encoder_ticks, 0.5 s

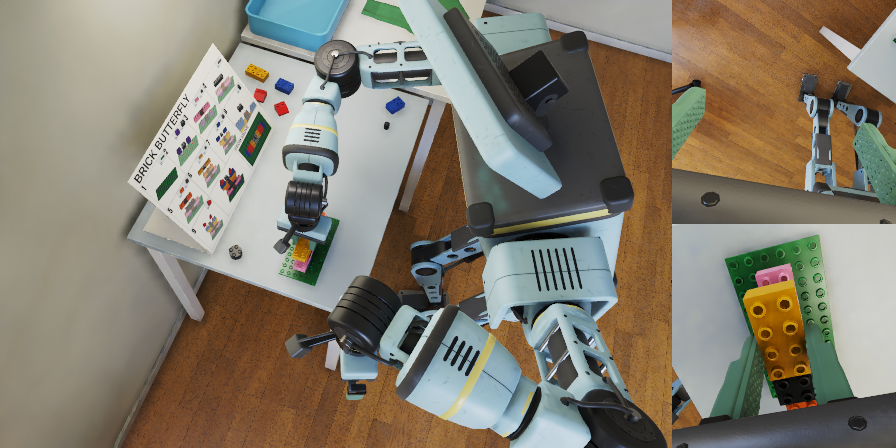R joints 105 10 -96 90 -99 82 12, 459 15 849, 0 0 -100, 94 -35 0, 30. L joints 15 127 28 111 130 -90 34, 385 355 1176, 0 0 -100, 0 -100 0, 110. Torso joints 427. Base. Camera 458 553 2023, -6 -45 -89, -100 2 5
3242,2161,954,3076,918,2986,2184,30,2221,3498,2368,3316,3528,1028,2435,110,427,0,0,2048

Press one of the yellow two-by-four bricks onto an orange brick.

3225,2165,942,3071,902,2971,2181,17,2218,3500,2369,3314,3528,1028,2434,110,427,0,0,2048
